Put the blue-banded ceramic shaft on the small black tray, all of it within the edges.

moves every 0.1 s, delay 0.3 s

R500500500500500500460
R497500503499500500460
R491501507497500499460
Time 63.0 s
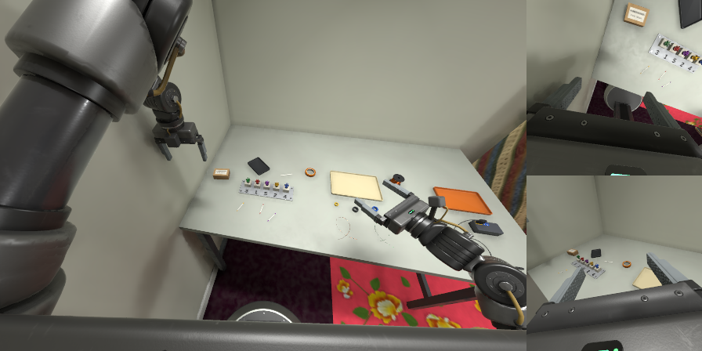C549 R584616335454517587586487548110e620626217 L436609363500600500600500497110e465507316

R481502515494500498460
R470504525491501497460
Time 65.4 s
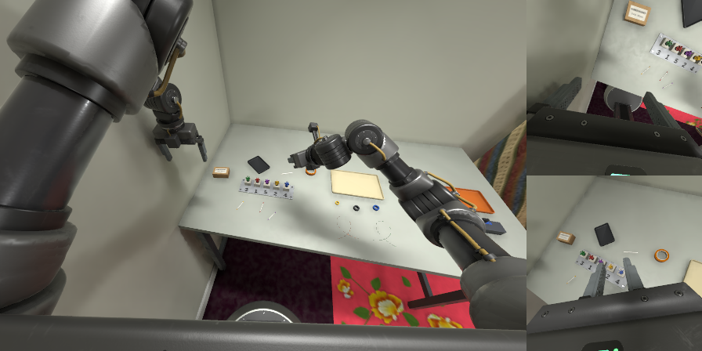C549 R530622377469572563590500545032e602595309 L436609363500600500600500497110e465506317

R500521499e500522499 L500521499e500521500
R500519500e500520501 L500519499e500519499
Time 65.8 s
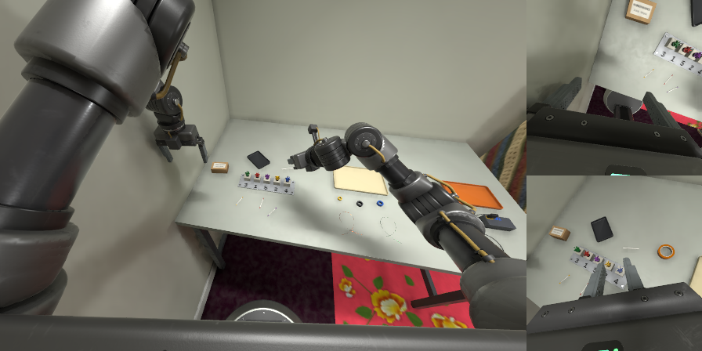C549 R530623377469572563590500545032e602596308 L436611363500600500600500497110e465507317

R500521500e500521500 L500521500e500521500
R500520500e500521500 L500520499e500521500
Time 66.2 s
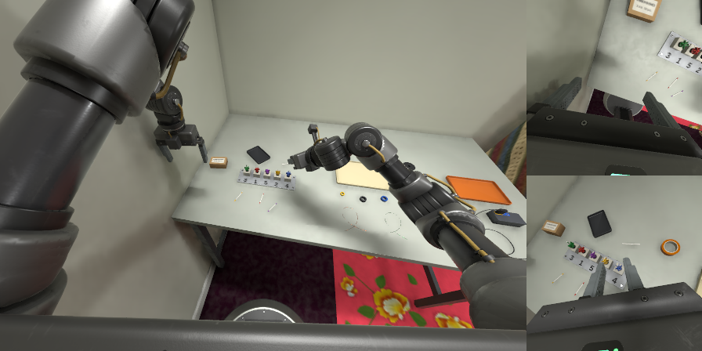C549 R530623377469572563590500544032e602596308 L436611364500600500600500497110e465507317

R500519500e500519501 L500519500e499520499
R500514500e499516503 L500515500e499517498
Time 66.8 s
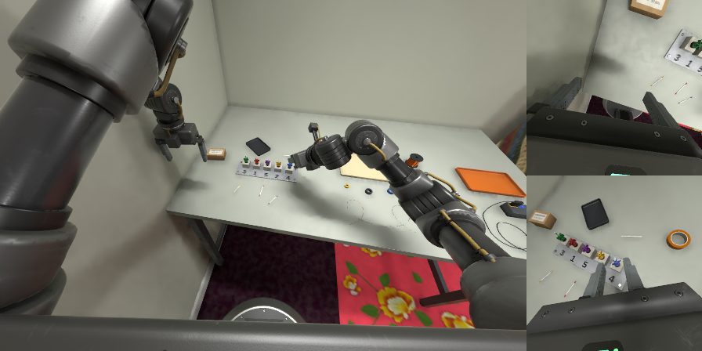C549 R530621377469572563590500545032e602596309 L436609363500600500600500497110e465506316

hold
R500502501500500500488 L500500500
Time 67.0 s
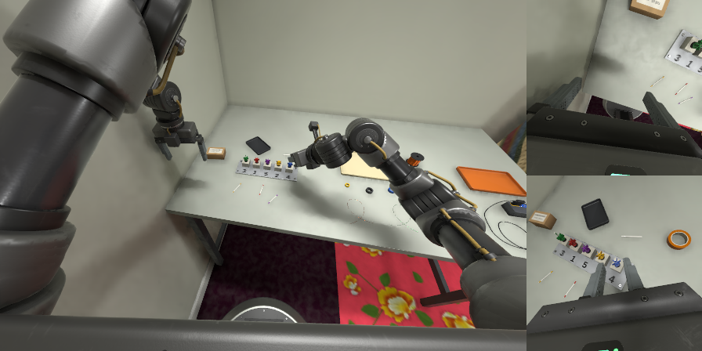C549 R530621377469572563590500545032e602596309 L436609363500600500600500497110e465507316

R499505502
R498510504e503501498
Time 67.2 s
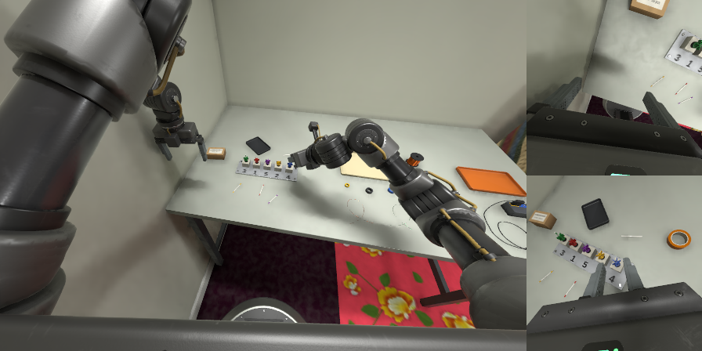C549 R530621377469572563590500545032e601596309 L436609363500600500600500497110e465507316

R496515507e503501498
R496518510e501503498
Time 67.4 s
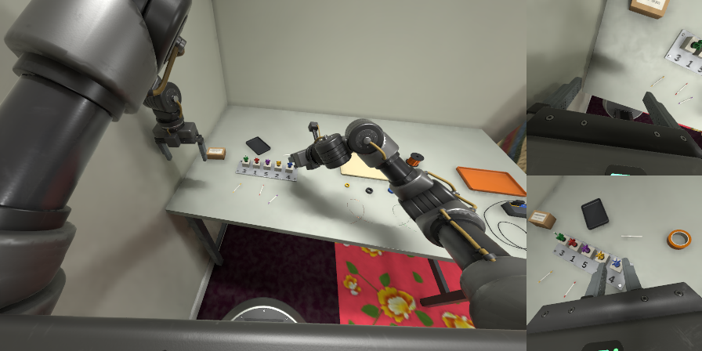C549 R530621377469572563590500545021e601596309 L436609363500600500600500497110e465507316

R496516508
R497510505
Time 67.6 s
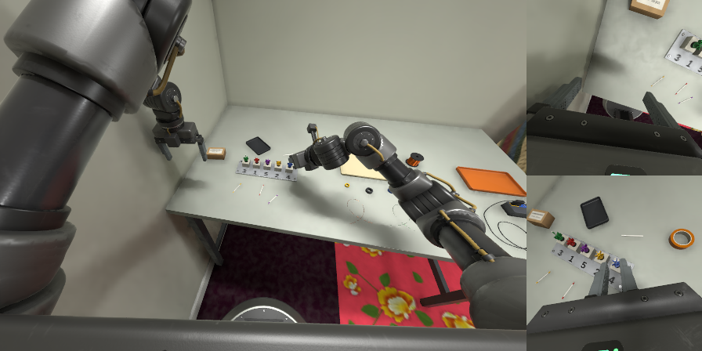C549 R529624378469572563590500545020e602596309 L436609363500600500600500497110e465507316

R498505502
R499502501
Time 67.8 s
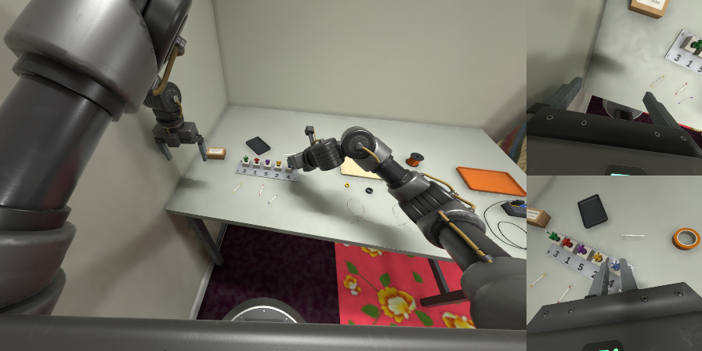C549 R528628380469572562590500544020e602597308 L436609363500600500600500497110e465507316

hold
hold
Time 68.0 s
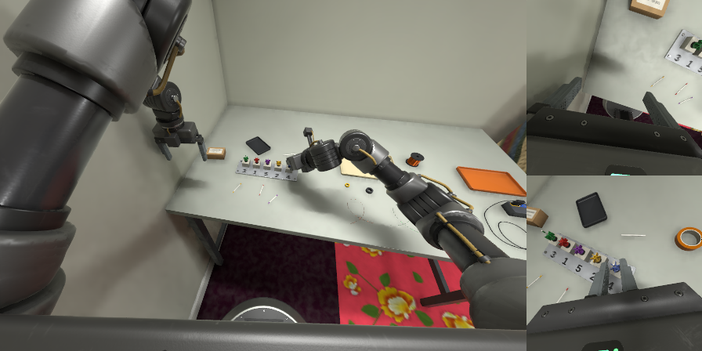C549 R528629381469572562590500545020e601598308 L436609363500600500600500497110e465507316

hold
R500500500500500500497
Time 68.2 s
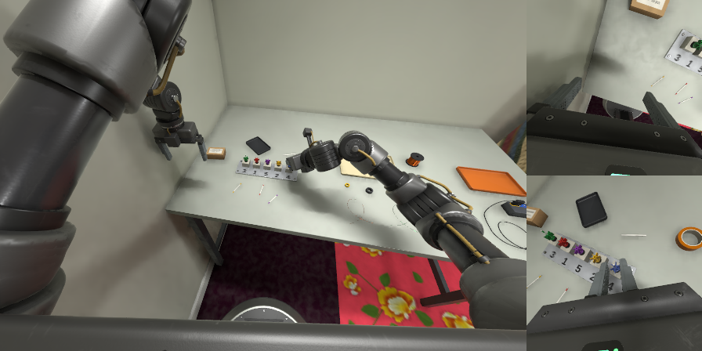C549 R527630381469572563590500545020e601598308 L436609363500600500600500497110e465507316

hold
hold
R500500500500500500497
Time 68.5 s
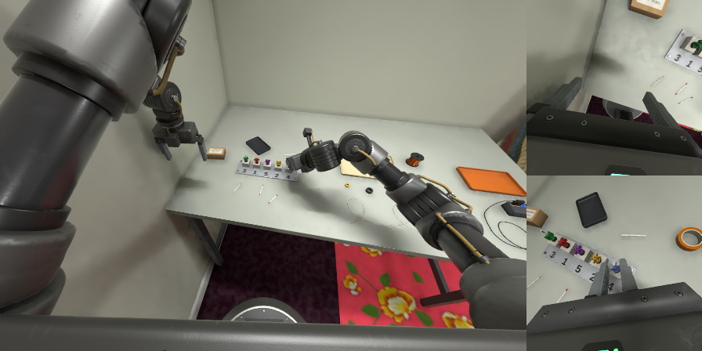C549 R527630381469572563590500545020e601598308 L436609363500600500600500497110e465507316

hold
R500500500500500500497
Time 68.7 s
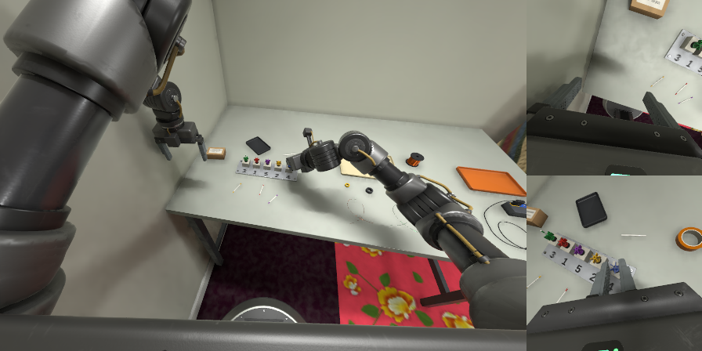C549 R527630382469572563590500545017e601598308 L436609363500600500600500497110e465507316

hold
R500500499500500500497
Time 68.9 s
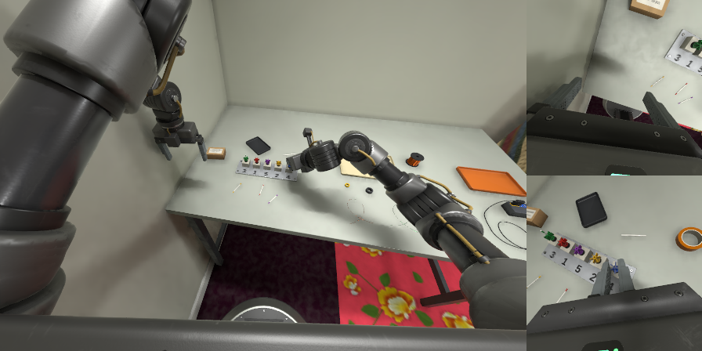C549 R527630382469572563590500545014e601598308 L436609363500600500600500497110e465507316

hold
R500500500500500500497
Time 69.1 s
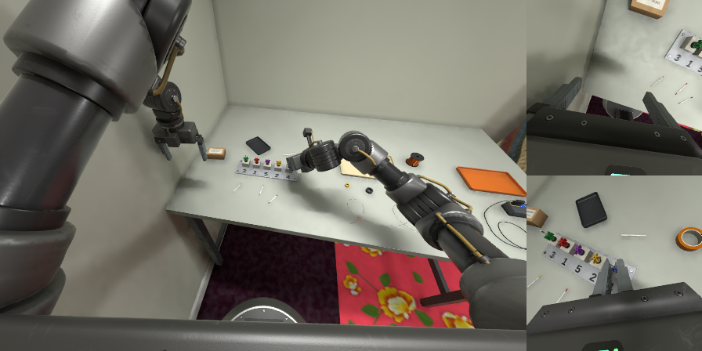C549 R527630382469572563590500545011e601598308 L436609363500600500600500497110e465507316

hold
hold
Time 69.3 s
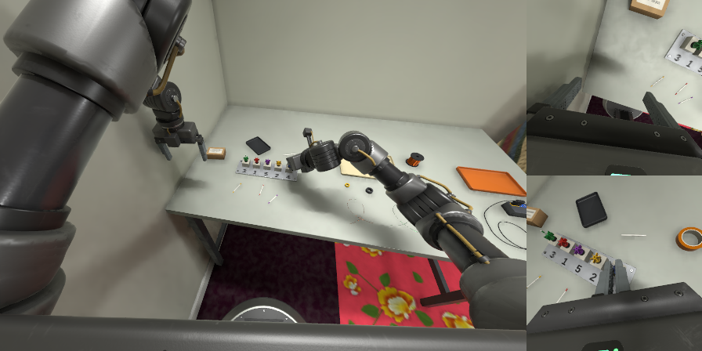C549 R527630381469572563590500545006e601598308 L436609363500600500600500497110e465507316

R500498500
R500496500
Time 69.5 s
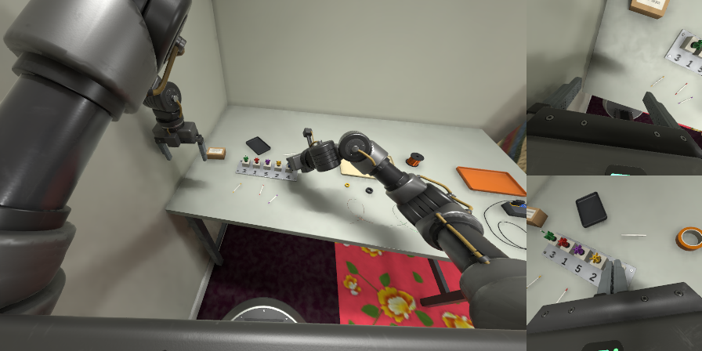C549 R527630381469572563590500545002e601598308 L436609363500600500600500497110e465507316

R499492500
R499487500
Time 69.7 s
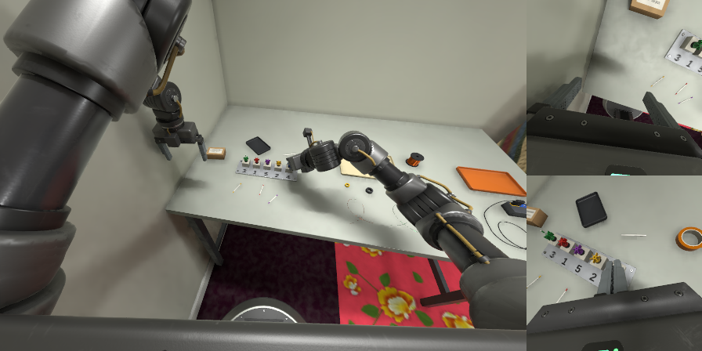C549 R527630381469572562590500545002e601598308 L436609363500600500600500497110e465507316

R500482500
R500479499
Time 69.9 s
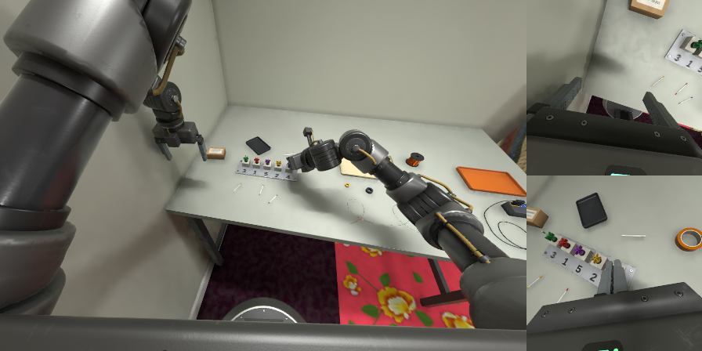C549 R527629381469572562590500545002e601598308 L436609363500600500600500497110e465507316

R500478500
R500480500e502479510
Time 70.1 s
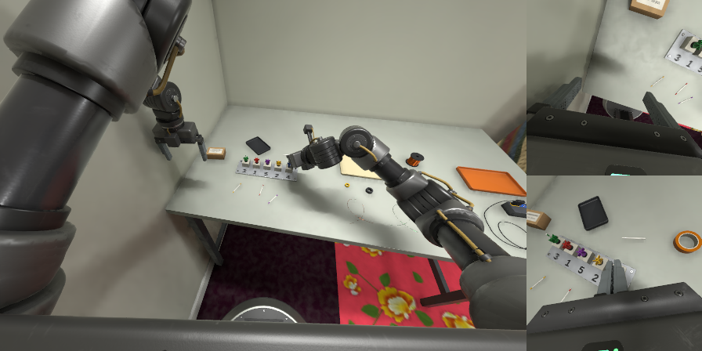C549 R527626381469572563590500545002e601596309 L436609363500600500600500497110e465507316

R500485500e504479508
hold
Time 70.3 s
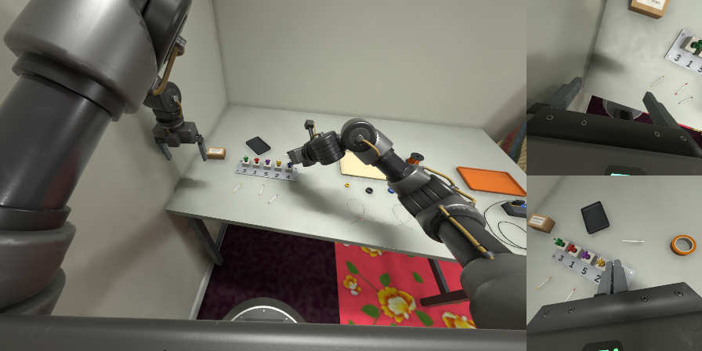C549 R527621381469571563590500545002e601593311 L436609363500600500600500497110e465507316

R500498500
hold
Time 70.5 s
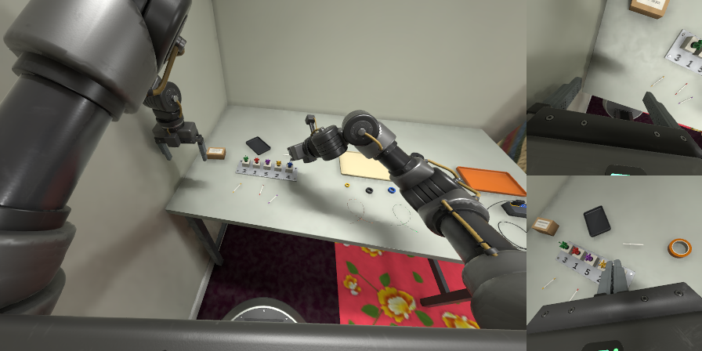C549 R527617382469571563590500545002e601589313 L436609363500600500600500497110e465507316

hold
R498499501498506504500e501496502
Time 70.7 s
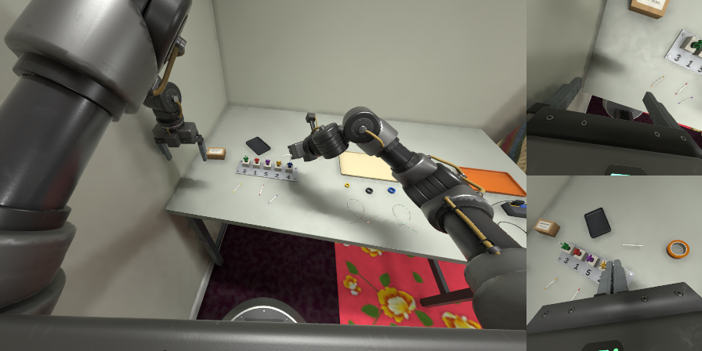C549 R527616381469572563590500545002e602587314 L436609363500600500600500497110e465507316

R496498504495512510500e497490505
R492496509492522517500e490494507
R488495513489530524500e484493509
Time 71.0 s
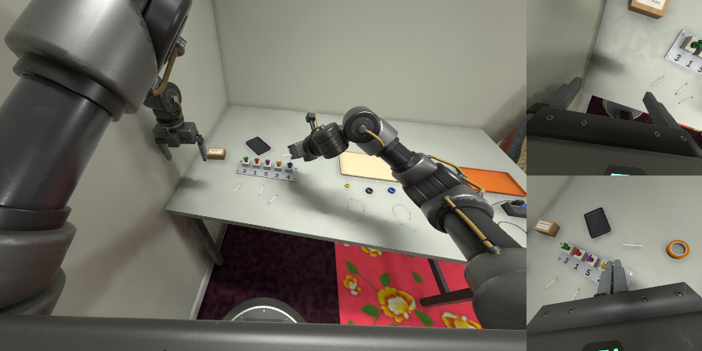C549 R527616381469572562590500545002e601587314 L436609363500600500600500497110e465507316

R485496516487536528500e479495510
R483496519486538530500
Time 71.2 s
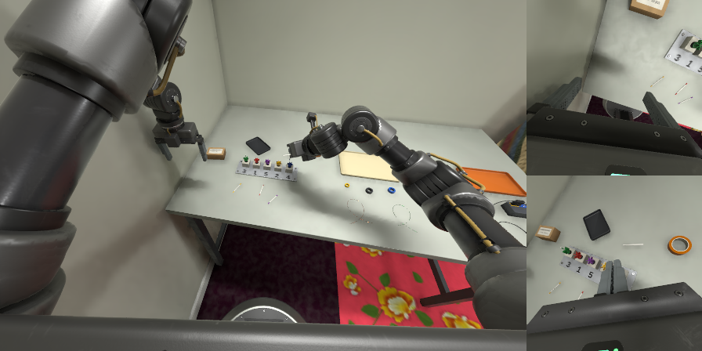C549 R527616382470572563593507537002e601585315 L436609363500600500600500497110e465507316

R482498519486538531500
R482500519486538530500
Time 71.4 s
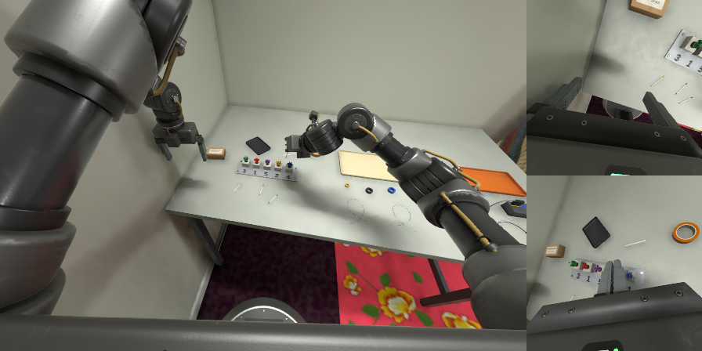C549 R524615385471572563596525515002e598584317 L436609363500600500600500497110e465507316

R482501520486539530500 L500500500
R481503521487540530500
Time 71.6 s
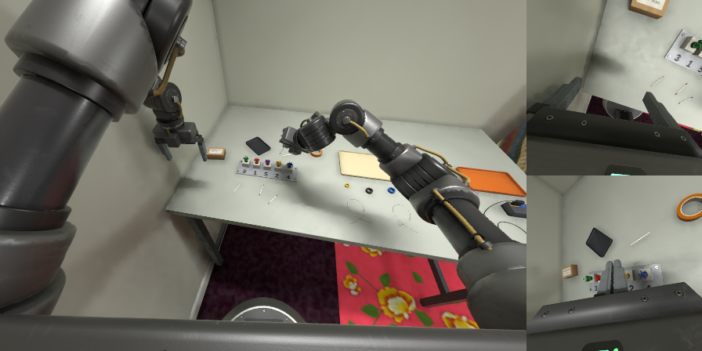C549 R521614389473572564588546486002e592583319 L436609363500600500600500497110e465507316

R481506520488540530500
R482507520488539530500
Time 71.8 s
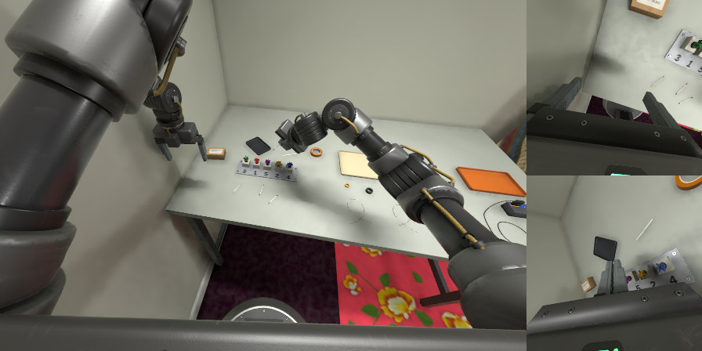C549 R517614393474573564569560459002e586585320 L436609363500600500600500497110e465507316

R483509520488540530500
R483512519488540529500
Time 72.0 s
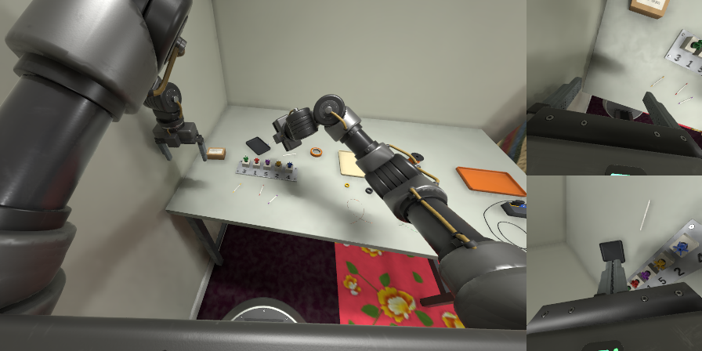C549 R513615398477574563539567436002e578586321 L436609363500600500600500497110e465507316

R484516518489540529500
R485518517489540528500
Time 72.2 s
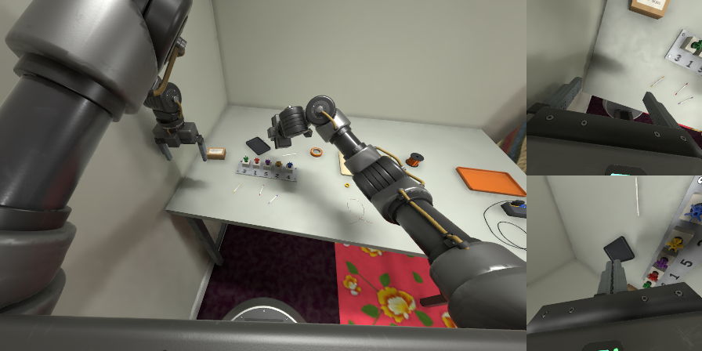C549 R509616402478575563504565424002e571588321 L436609363500600500600500497110e465507316

R486522516489541528500
R487525514490541527500
